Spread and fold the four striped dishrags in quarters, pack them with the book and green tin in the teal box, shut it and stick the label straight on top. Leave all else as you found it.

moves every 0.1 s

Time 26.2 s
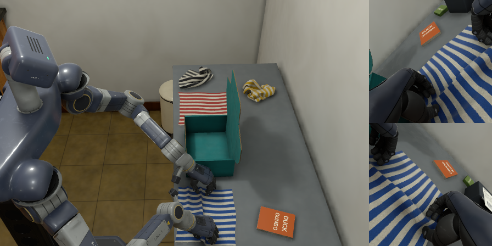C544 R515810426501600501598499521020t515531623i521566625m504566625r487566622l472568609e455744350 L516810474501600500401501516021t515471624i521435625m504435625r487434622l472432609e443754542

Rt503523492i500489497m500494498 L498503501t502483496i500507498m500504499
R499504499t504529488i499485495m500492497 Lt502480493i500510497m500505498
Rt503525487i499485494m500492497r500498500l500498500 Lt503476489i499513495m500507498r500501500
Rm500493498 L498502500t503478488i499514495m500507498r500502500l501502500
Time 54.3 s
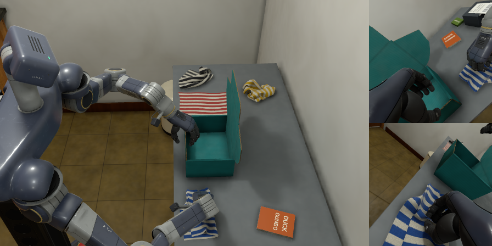C544 R512810450500600501498499600004t516541621i521559624m504562624r488561622l472563609e468740366 L499764500500600500401500516036t515479624i521428625m504428625r487427622l472425609e427738563

Rt499494502i500502501l500498500
R498503498m500501501
Rt499494501i500504501m500502501r500503500l500503500
Rt499491502i500506501m500503501r500506500l500506500
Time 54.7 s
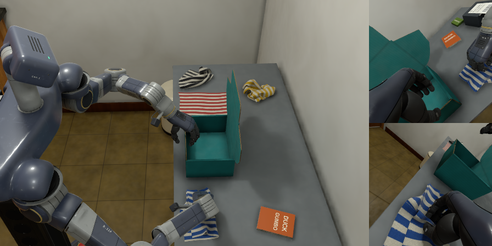C544 R512810450500600501498499600010t515536622i521560624m504563624r487561622l472563609e468740366 L499764500500600500401500516036t515479624i521428625m504428625r487427622l472425609e427738563

Rt499491502i500506501m500504501r500507500l500507500
R499503499t500491502i500507501
Rt500490502i500506502m500504502r500502500
Rt500499501i500501501m500501501r500495500l500495500
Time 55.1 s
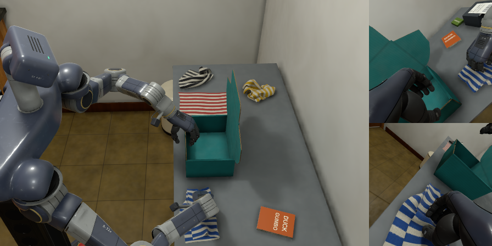C544 R512810450500600500498500600020t515531624i521565625m504565625r487567622l472569609e468740366 L499764500500600500401500516036t515479624i521428625m504428625r487427622l472425609e427738563

Rt501511497i500495499m500498499
Rt502521493i500490497m500495498
R498503499t502522491i500489496m500494498r500498500l500498500
Rt503524488i500486495m500493498
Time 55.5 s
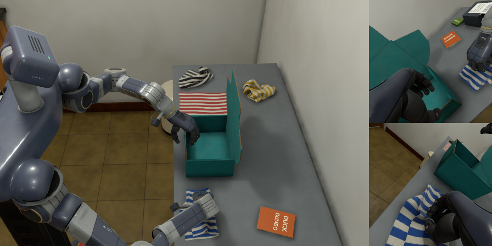C544 R512810450500600500497500600001t516544620i521559623m504561623r487561622l472563609e468740366 L499764500500600500401500516036t515479624i521428625m504428625r487427622l472425609e427738563

R499502498t503523488i499486495m500493498r500499500l500499500
Rt503524488i499486495m500493498r500498500l500499500
R498503499t503523488m500493498r500498500l500498500
Rt503524486i500484494m501491497r500497500l500497500
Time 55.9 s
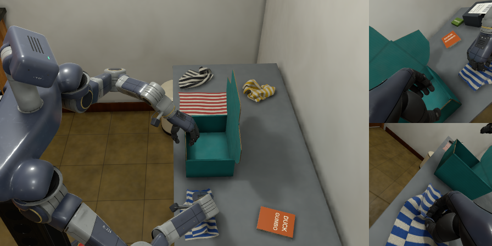C544 R511810450500600501498499600000t516545620i520559624m504561624r487559622l472561609e468740366 L499764499500600500401500516036t515479624i521428625m504428625r487427622l472425609e427738563

Rt503525486i500483494
Rm501490497
Rt503526485i499482493r500499500l500499500
Rt503527485i498482493m500490496r500498500l500498500
Rm500490496
hold
Rt504528484i499481492m500489496
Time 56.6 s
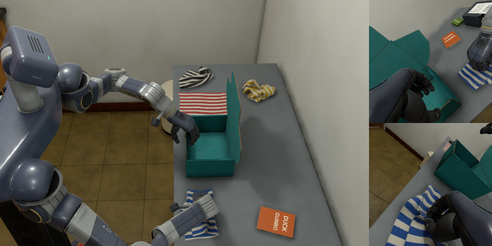C544 R511810450500600501498499600000t516545621i520559624m504560624r487556622l472558609e468740366 L499764499500600500401500516036t515479624i521428625m504428625r487427622l472425609e427738563

Rr500499500
hold
Rl501499500
hold
R500499499500500500500r500499500
hold
R499497500499500500500i501480492
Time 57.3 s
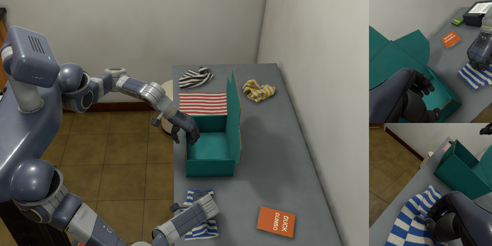C544 R512810450500600501497499600000t516545621i519559625m503559625r487555622l473557609e468740366 L499764500500600500401500516036t515479624i521428625m504428625r487427622l472425609e427738563

R498492500
R499487500t504529483m501489495
R500484499i497480491r500499500l500499500
R499483500
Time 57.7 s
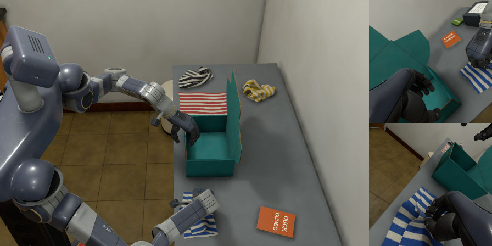C544 R512804450500600500497500600000t518547621i524559625m503558624r487554622l473556609e468738365 L499764500500600500401500516036t515479624i521428625m504428625r487427622l472425609e427738563

R499483500i496479491
R499483500t503527484e504489498
R500483500
R500482501500501500500m502490496
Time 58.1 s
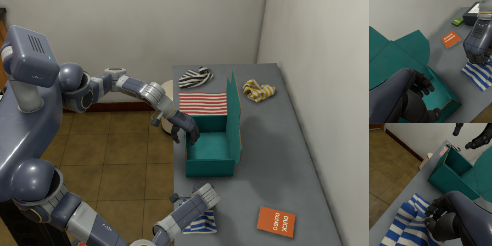C544 R512797450500600500498500600000t518547621i524559625m503558624r487554622l473556609e470733363 L499764500500600500401500516036t515479624i521428625m504428625r487427622l472425609e427738563

R499482501r500499500l500499500
R499483502m501489496
R499483503t502527484m500489495
R499483504
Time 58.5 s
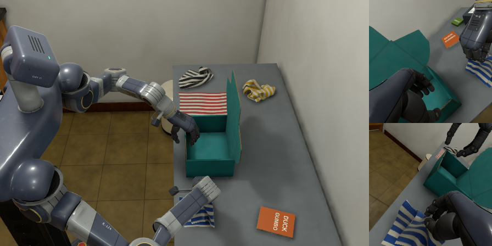C544 R512789452500600500498500600000t518547621i524559625m504557625r487553622l473555609e471730363 L499764500500600500401500516036t515479624i521428625m504428625r487427622l472425609e427738563

R500483505t502528484i495478491
R499484505e506489504
R499485506t502528483m501489495r500499500l500499500
R500485507m501489495
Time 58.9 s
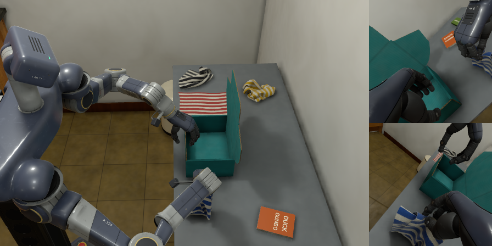C544 R512782454500600500498500600000t518549620i529558626m503556625r487552622l473554609e473726364 L499764500500600500401500516036t515479624i521428625m504428625r487427622l472425609e427738563

R500486509r500498500l500499500
R499488509t502527483l500499500
R499490508
R499492507
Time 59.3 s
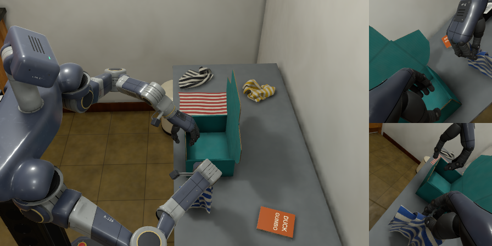C544 R512777458500600500498500600000t518549620i529558626m503555625r487551622l473553609e475723367 L499764500500600500401500516036t515479624i521428625m504428625r487427622l472425609e427738563

R499494505
R499497503
hold
hold
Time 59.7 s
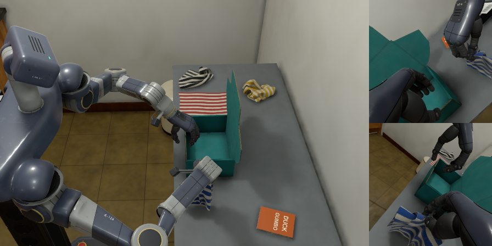C544 R512776460500600500498500600000t518549620i529558626m503555625r487551622l473553609e475723368 L499764500500600500401500516036t515479624i521428625m504428625r487427622l472425609e427738563

R499499499
hold
hold
hold
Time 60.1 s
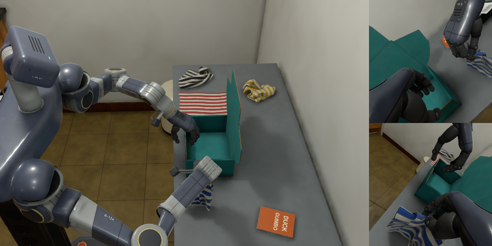C544 R512776460500600500498500600000t518549620i529558626m503555625r487551622l473553609e475723368 L499764500500600500401500516036t515479624i521428625m504428625r487427622l472425609e427738563

hold
hold
hold
R499501497
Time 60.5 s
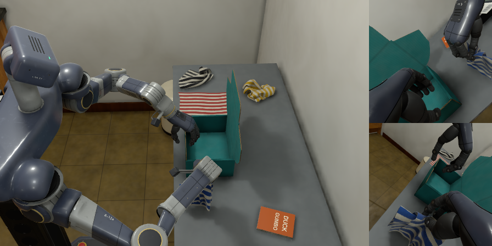C544 R512776460500600500498500600000t518549620i529558626m503555625r487551622l473553609e475723368 L499764500500600500401500516036t515479624i521428625m504428625r487427622l472425609e427738563

R499503495501500500500
R500505494
R500506492502500500500
R501508490503500500500
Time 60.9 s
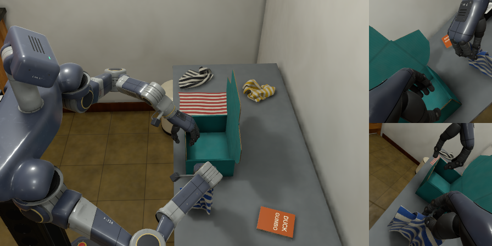C544 R513779457500600502498498600000t518549620i529558626m503555625r487551622l473553609e474725366 L499764500500600500401500516036t515479624i521428625m504428625r487427622l472425609e427738563

R501509488504499500500e493510491
R500510486504499500500e492509489
R501510484504500500500
R501510484505500500500
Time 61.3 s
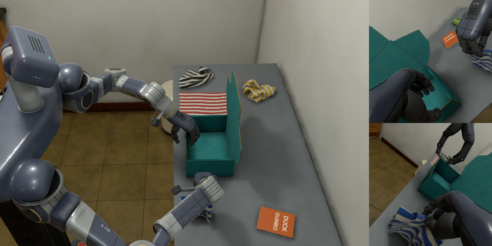C544 R514784451500600509497491600000t518549620i529558626m503555625r487551622l473553609e470730361 L499764500500600500401500516036t515479624i521428625m504428625r487427622l472425609e427738563

R501509483506500500500
R500509482506500500500
R500509482506500500500
R501509483505500500500
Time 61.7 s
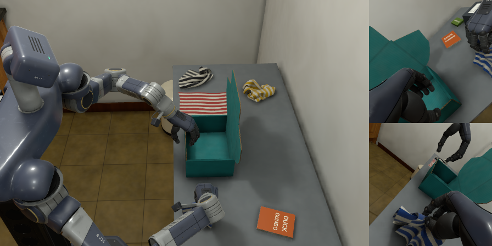C544 R514788444500598518497482598000t518550620i529558626m503555625r487551622l473553609e464737356 L499764499500600500401500516036t515479624i521428625m504428625r487427622l472425609e427738563

R501510484505500500500
R501510484505500500500e489511494
R500510484505500501500e490510495
R500511484505500501500e489511497
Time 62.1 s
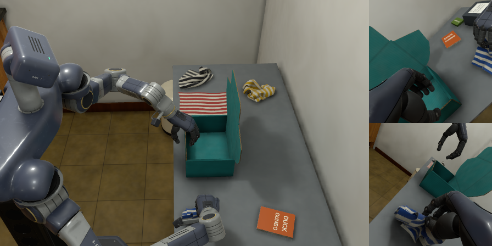C544 R515793437499597526497474597000t518550620i529558626m503555625r487551622l473553609e459742353 L499764499500600500401500516036t515479624i521428625m504428625r487427622l472425609e427738563

R501511484505500500500e490511498
R501510484505500500500e490511499
R500511484506500500500e491510499
R500511484506500500500
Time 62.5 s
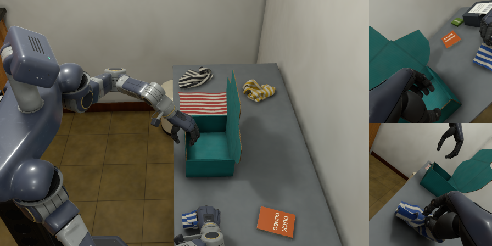C544 R515798430499594534497466594000t518550620i529558626m503555625r487551622l473553609e454747352 L499764499500600500401500516036t515479624i521428625m504428625r487427622l472425609e427738563

R500511485505500500500
R500511485504500500500
R500511485504500500500
R500510486503500500500
